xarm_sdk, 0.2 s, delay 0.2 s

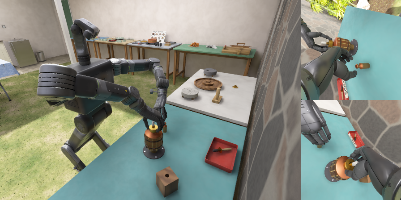R 433 -43 167, -1 0 -100, 90 44 -1, 37, tips 16 22 124, 22 74 126, 3 74 126, -13 67 121, -28 68 109. L 418 137 101, 45 -10 -89, 21 98 0, 40, tips 15 -19 124, 21 -74 125, 4 -75 125, -13 -75 122, -28 -77 109. Base. Camera 709 -621 688, -39 78 -49, 90 43 -2
right.set_servo_cartesian([433.4, -43.2, 166.8, -179.6, 0.0, 116.2])
right.set_gripper_position(326)
right.move_thumb(16.1, 22.1, 124.2)
right.move_index(21.9, 73.7, 125.8)
right.move_middle(3.0, 74.2, 125.6)
right.move_ring(-12.5, 66.5, 121.1)
right.move_little(-27.6, 68.2, 109.4)
left.set_servo_cartesian([417.9, 137.0, 101.4, -179.8, 27.7, 168.2])
left.set_gripper_position(358)
left.move_thumb(14.9, -19.2, 124.4)
left.move_index(21.1, -74.4, 125.4)
left.move_middle(4.2, -75.1, 125.5)
left.move_ring(-12.5, -75.1, 121.9)
left.move_little(-27.9, -77.0, 109.2)
base.move(0.0, 0.0, 0.0)

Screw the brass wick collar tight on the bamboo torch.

right.set_servo_cartesian([436.5, -41.0, 166.8, -179.9, 0.2, 65.2])
right.set_gripper_position(197)
right.move_thumb(20.6, 63.1, 107.1)
right.move_index(20.4, 47.8, 117.8)
right.move_middle(4.7, 58.9, 121.3)
right.move_ring(-12.5, 66.3, 121.1)
right.move_little(-27.5, 67.8, 109.3)
left.set_servo_cartesian([417.6, 137.5, 101.4, -179.7, 27.7, 168.2])
left.set_gripper_position(360)
left.move_thumb(15.0, -19.0, 124.4)
left.move_ring(-12.5, -75.2, 121.9)
left.move_little(-27.8, -77.2, 109.2)
base.move(-0.1, -0.1, 0.0)
